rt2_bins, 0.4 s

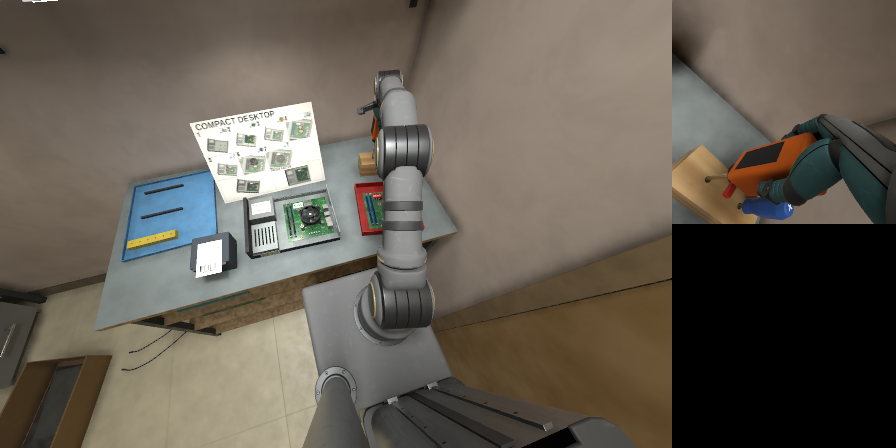R 650 -204 237, -3 -18 -98, 97 -23 2, 37, tips 13 13 104, 19 62 105, 4 64 106. Base. Camera 5 140 745, 48 -14 -86, -28 -96 0

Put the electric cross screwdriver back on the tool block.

0 128 128 124 128 128 128 186 128 132 126 128 126 127 128 127 127 128 128 128
